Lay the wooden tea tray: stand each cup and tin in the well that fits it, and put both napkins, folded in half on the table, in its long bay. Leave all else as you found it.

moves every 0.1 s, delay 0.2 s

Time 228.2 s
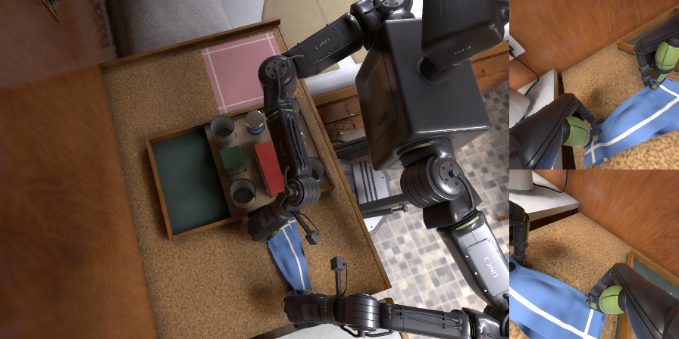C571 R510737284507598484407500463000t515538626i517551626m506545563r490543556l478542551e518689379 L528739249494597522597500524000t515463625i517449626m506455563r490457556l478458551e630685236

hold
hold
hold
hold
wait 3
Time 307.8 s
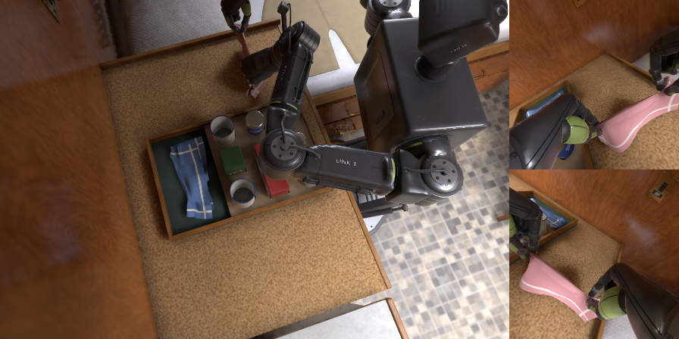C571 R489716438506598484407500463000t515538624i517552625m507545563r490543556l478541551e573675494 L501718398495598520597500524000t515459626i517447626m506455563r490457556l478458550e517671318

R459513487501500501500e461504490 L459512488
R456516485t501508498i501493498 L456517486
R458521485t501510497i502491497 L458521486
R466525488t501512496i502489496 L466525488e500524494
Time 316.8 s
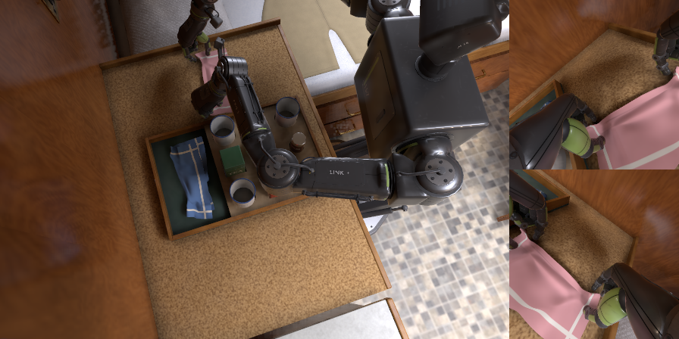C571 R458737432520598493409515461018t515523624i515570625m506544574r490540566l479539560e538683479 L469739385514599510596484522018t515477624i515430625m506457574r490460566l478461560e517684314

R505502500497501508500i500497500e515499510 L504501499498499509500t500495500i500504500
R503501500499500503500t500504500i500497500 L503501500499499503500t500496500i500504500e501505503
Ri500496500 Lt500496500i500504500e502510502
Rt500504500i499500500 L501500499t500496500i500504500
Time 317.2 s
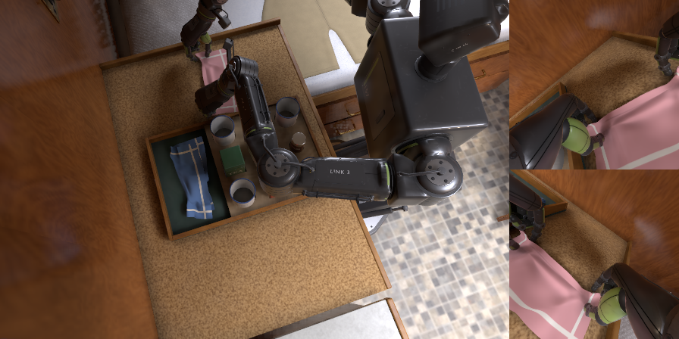C571 R458737432508599488408503462012t515528624i515569625m506544574r490540566l479539560e544683482 L470739385501600508597497524010t515471624i515434625m506457574r490460566l478461560e517684314

R502501499t500503500i500501500 Lt499496500i500505500
Rt500503500 Lt499496500i500505500
Rt500503500 L502501499t500496500i501506500
Rt500503500 Lt500496500i501508500
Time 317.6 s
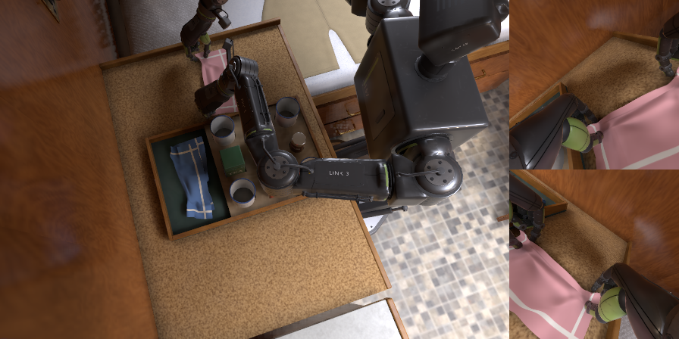C571 R458737432508599488408503462008t515533624i515568625m506544574r490540566l479539560e544683482 L469739385501600507597497524004t515466624i515437626m506457574r490460566l478461560e517685314

Rt500503500 Lt500496500i501509499
Rt500503500 Lt500496500i501510499
Rt500503500 Lt500496500i501511498
Rt500503500 Lt500495500i501510498
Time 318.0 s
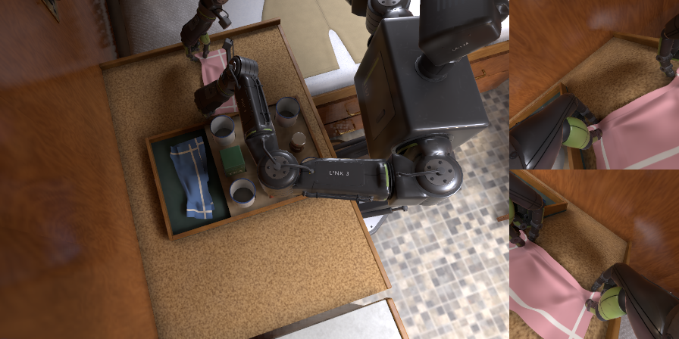C571 R458737432508599488408503462005t515536624i515568625m506544574r490540566l479539560e544683482 L469739385501600507597498524000t515461624i516442627m506457574r490460566l478461560e517685314

Rt500503500 Lt500495500i502509498
Rt500503500 Lt500494500i501504499
Rt500503500 Lt500494498i501510497
Rt500503500 Lt501487495i503518494m500500498r500499498l501499498
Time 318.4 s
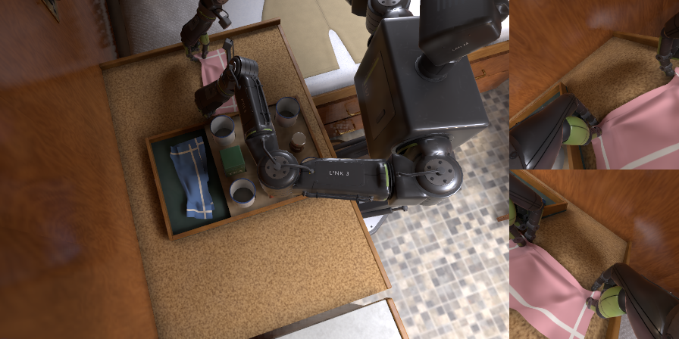C571 R458737432508599488408503462001t515540624i515568625m506544574r490540566l479539560e544683482 L469739385501600507597497524000t515459625i516445627m506457574r490460566l478461560e517686314

Rt500504500 Lt502479491i505526489m500500497r500500497
Rt500504500 Lt502477491i504526489m500500497r500500497l501499497
Rt500504500 Lm500500497r500500497
Lm500500497r500500497l500500498
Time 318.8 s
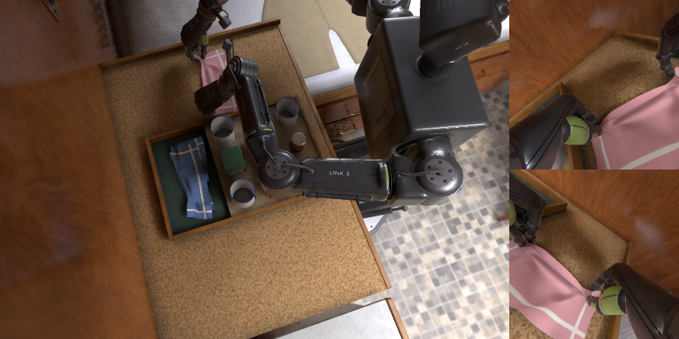C571 R458737432508599488408503462000t516544624i515568625m506544574r490540566l479539560e544683482 L469739385501600508597497524000t515459625i517446626m506457571r490460563l479460558e517686314

Ri500499500 Lm500500497r500500497l500500498
Rt500505497i501492498m500500499r500501499l500500499 Lm500500497r500500497l500500498
Rt501512494i502485496m500500497r500500497l500500497 Lm500500497l500499498
Rt501515493i502482495l501500497 Lm500500497r500499497l500499498
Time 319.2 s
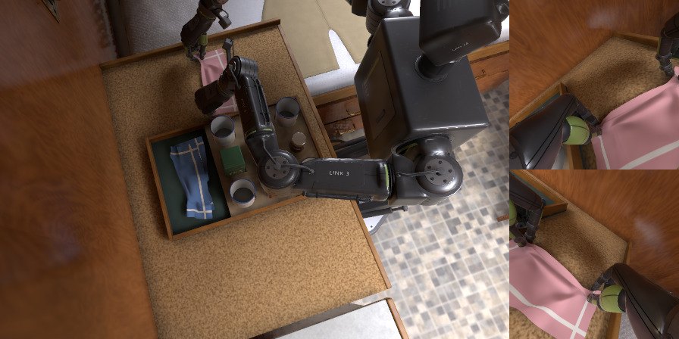C571 R458737432508599488408503462000t516547624i516567625m506544574r490540566l479539560e544683482 L469739385501600507597497524000t515459625i517446626m506456567r490460560l479460555e517686314

Rt501512494m500500497r500500497 Lm500500497l500499498
Rm500500497r500500497l501501497 Lm500499498l500499498
Rm500500497r500500497 Lm500499498r500499499l500499498
Rm500500497r500500497l500500498 Lm500499499
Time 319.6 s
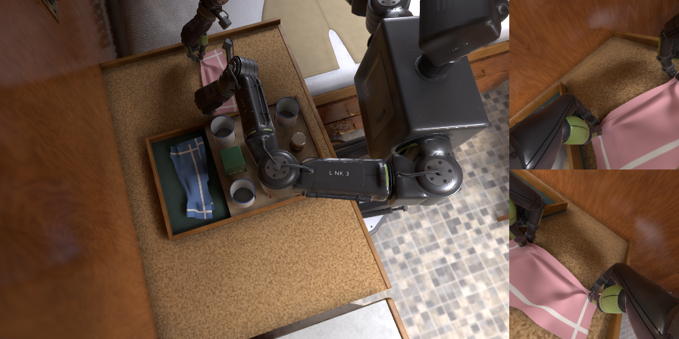C571 R458737432508599488408503462000t516549622i516563624m506544570r490540562l479539556e544683482 L469739385501600507597497524000t515459625i517446626m506456564r490459557l478459552e517686314

R501500499m500500497r500500497l500500498 Lr499499499
Rm500500497l500500498 Lr499499499
Rm500500497r500501498l500501498
R501499499m500500497r500501498 L502500500
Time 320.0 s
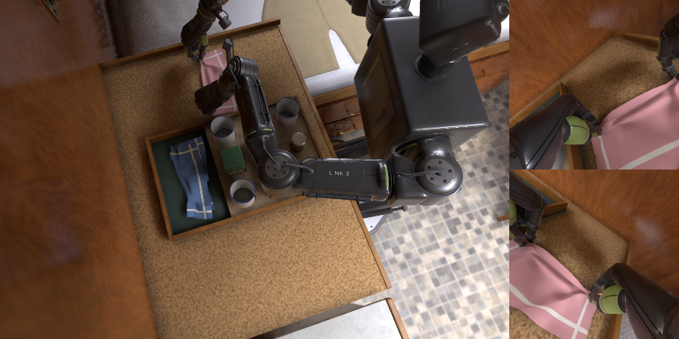C571 R458737432508599488408503462000t516549622i516562624m506544566r490540559l479540553e543683482 L469739385501600507597497524000t515459625i517446626m506455563r490458556l478458551e517686314

R502497499m500501498l500501499 L502497500r500499500
R501493498r499501499l500501499 L501492500
R500486498m500501499 L500486500
R499480498t501512495i502489496r500501499l500501499 L499481499
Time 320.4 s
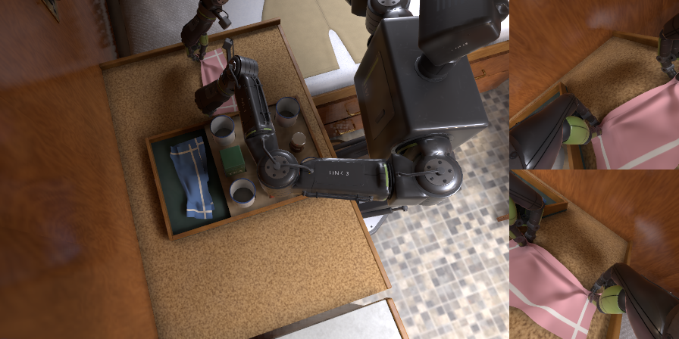C571 R459737432509599489408504462000t516549622i516562624m506545563r490541557l479541552e544683482 L469738385501600507597497524000t515459625i517446626m506455563r490457556l478458551e517685314

R498477498t501506498i501494499r500501499 L498478498
R498480498t500503499i500497499r500502499 L498480497
R499488499 L500488498
R500496499t500504499
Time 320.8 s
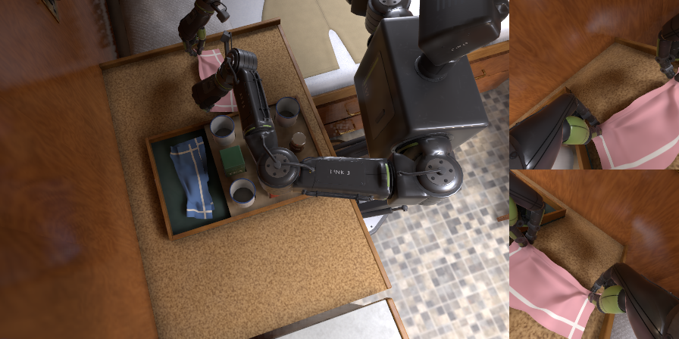C571 R458729431508599489408503462000t516548623i516563624m506545562r490542556l478542551e543680482 L468730385501600508597497524000t515459625i517446626m506455563r490457556l478458551e516681314

Ri501496499
hold
L501499499
hold
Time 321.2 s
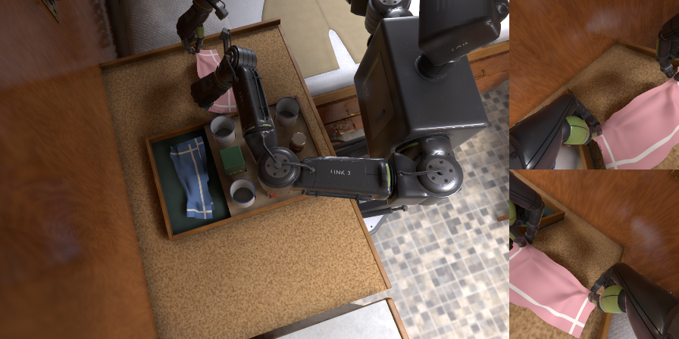C571 R457728431509599488408504462000t515549623i516563624m506545562r490543556l478542551e542680482 L468729385501600507597497524000t515459625i517446626m506455563r490457556l478458551e516681314

hold
hold
hold
hold
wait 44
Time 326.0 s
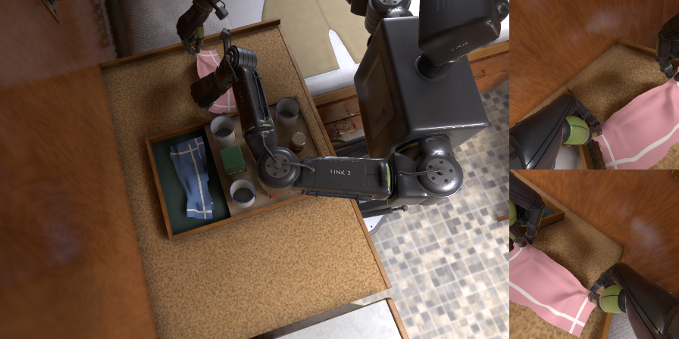C571 R457728431509599488408504462000t516549623i516563624m506545562r490543556l478542551e543680482 L468730385501600507597497524000t515459625i517446626m506455563r490457556l478458551e516681314

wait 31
R497488497499504502500 L498488499502503502500
R493476495499506504500 L494477498503505504500
R487464492 L489465496
R481458489500499501500 L485458494501499501500
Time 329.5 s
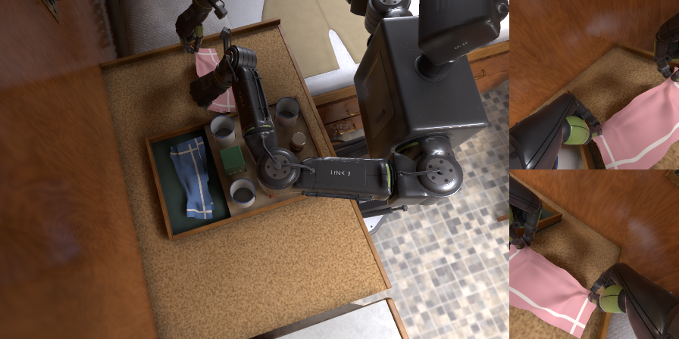C571 R455723430505599487406501466000t516549623i516563624m506545562r490543556l478542551e542679482 L467725385499600510598499520000t515459625i517446626m506455563r490457556l478458551e516679311

R476455484500497500500e485493490 L481456488500497500500e501465501
R477459478500497500500e471485476 L482460480500497500500e502465492
R486470465e474487476 L489470465
R496483452e478490478 L496483453
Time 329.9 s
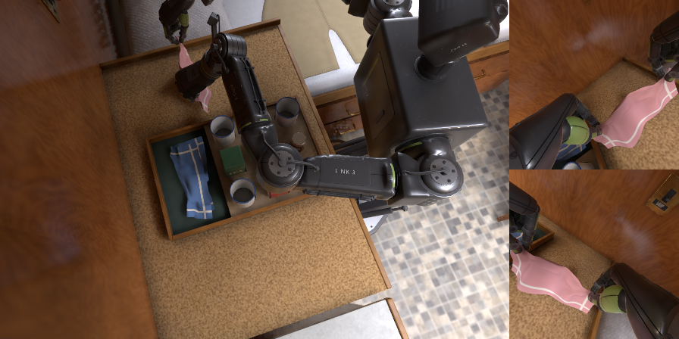C571 R446706424505599486407500464000t516549623i516563624m506545562r490543556l478542551e532674474 L459708380498599510597500523000t515459625i517446626m506455563r490457556l478458551e516667310

R502494446t501505498i501494499e481495479 L501493447
R504495446t500503498i500496499e483495479 L504496447
R506498447 L506498448
R508497448500500501500t500504499 L507497448
